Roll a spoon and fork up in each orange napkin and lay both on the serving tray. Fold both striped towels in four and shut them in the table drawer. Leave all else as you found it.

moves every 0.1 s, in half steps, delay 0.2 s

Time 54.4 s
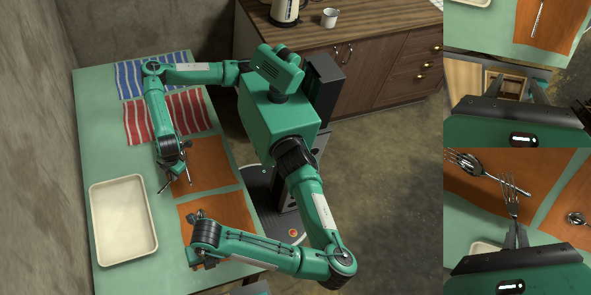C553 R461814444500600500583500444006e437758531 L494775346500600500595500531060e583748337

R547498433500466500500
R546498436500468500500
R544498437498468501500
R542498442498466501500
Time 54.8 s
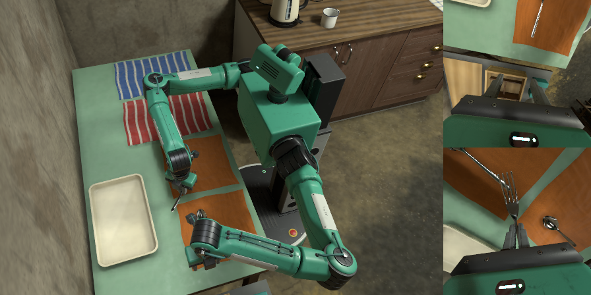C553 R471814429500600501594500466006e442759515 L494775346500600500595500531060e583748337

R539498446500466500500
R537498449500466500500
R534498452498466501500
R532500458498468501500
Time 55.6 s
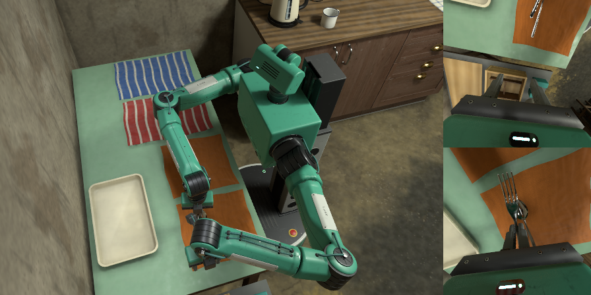C553 R486815407500600500599500514006e454760494 L494775346500600500595500531060e582748337

R514522483
R513526485
R515526485498500501500
R513526485
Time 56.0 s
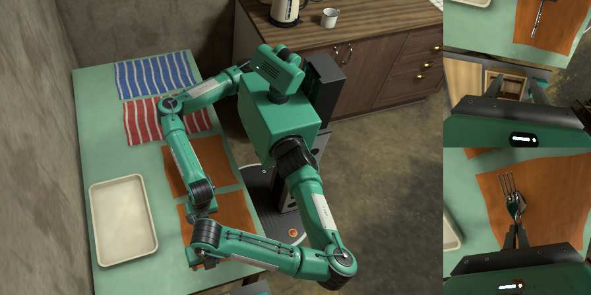C553 R489820402500600501596500529006e458763489 L494775346500600500595500531060e582748337

R512524488
R509518492
R505508498
R503500501
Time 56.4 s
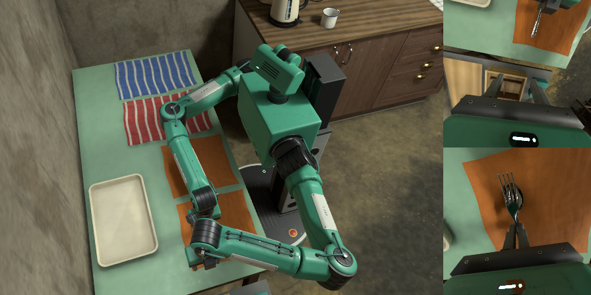C553 R491825399500600500596500529006e460766486 L494775346500600500595500531060e582748337

hold
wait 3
R500498504
hold
hold
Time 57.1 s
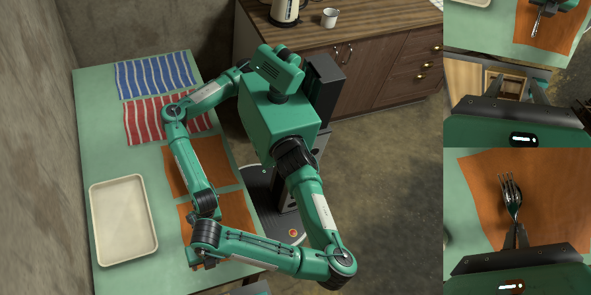C553 R492826399500600500596500529006e460766486 L494775346500600500595500531060e582748337

hold
R501502502
R501506502
R502510504
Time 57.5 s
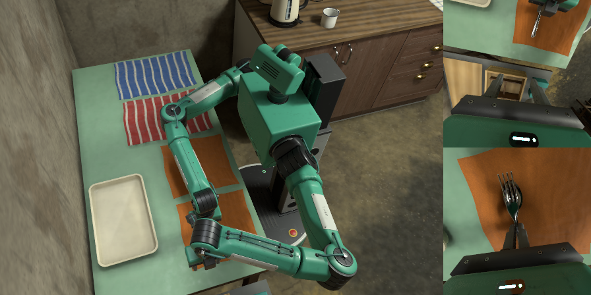C553 R491826399500600500596500529006e460766487 L494775346500600500595500531060e582748337

R502510504500500500503
hold
R501500502500500500511
hold
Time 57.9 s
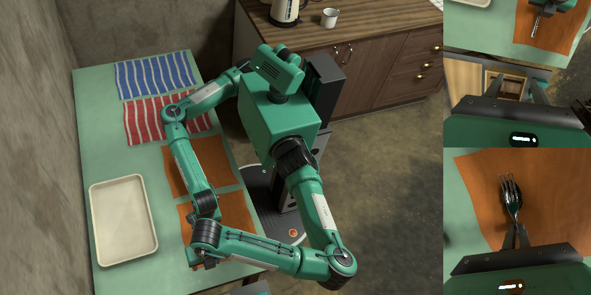C553 R491829399500600500596500529009e460768487 L494775346500600500595500531060e582748337

hold
hold
R502480504500500500503
R500462504500500500506
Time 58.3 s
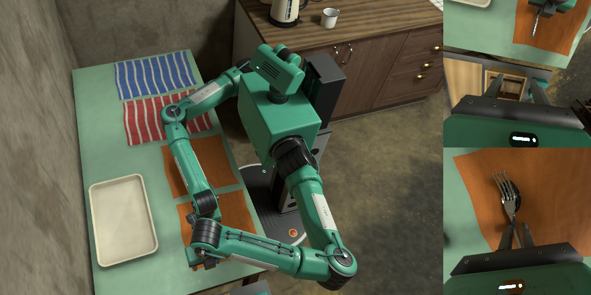C553 R491829399500600500596500529020e460768486 L494775346500600500595500531060e582748337

R497454508
R496456511500500500504
R488458518
R482458523500500500506
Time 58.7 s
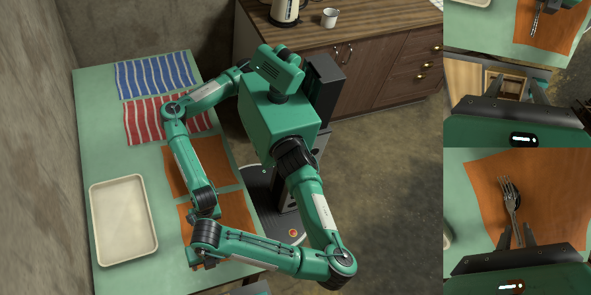C553 R491821400500600500596500529030e459763488 L494775346500600500595500531060e582748337

R478460529
R475460533500500500504
R474462535
R477466532
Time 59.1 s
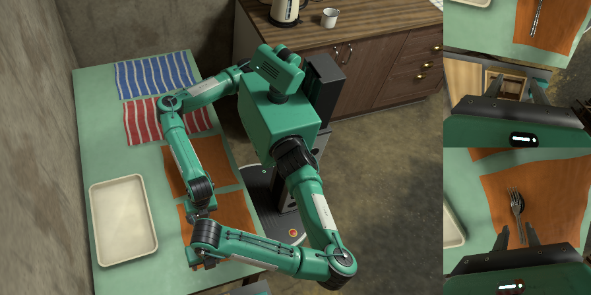C553 R486812405500600500596500529040e455759493 L494775346500600501595500531060e582748337

R486478522
hold
hold
hold
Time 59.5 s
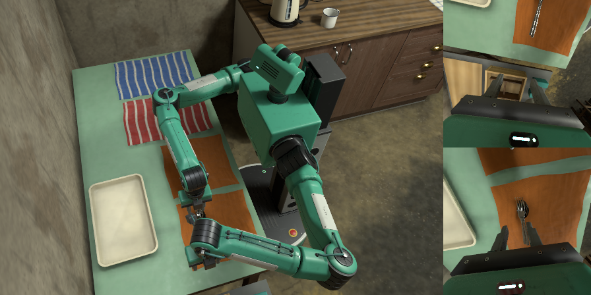C553 R483808410500600500596500529040e452757497 L494775346500600500595500531060e583748337

hold
R499498503 L500498504
R497498503 L498498505 B499501500
R495498504 L495498504 B497502500
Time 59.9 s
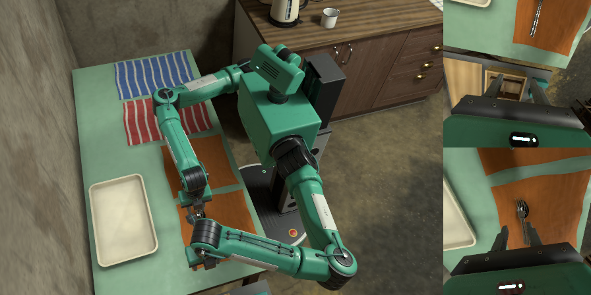C553 R483808409500600501596500529040e452757497 L494775346500600500595500531060e582748337

R494498507 L493498505 B496503500
R492498508 L492496508 B496504500
R489498509 L489496509 B495505500
R484498509 L484498509 B494506500
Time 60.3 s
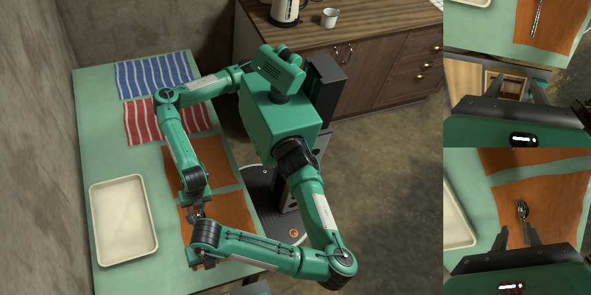C553 R483808410500600501596500529040e453757498 L494775346500600501595500531060e583747337

R484498509 L484498509 B493506500
R483498510 L483498512 B492507500
R479498512 L480498513 B491508500
R477498512 L478496514e478478505 B491508500
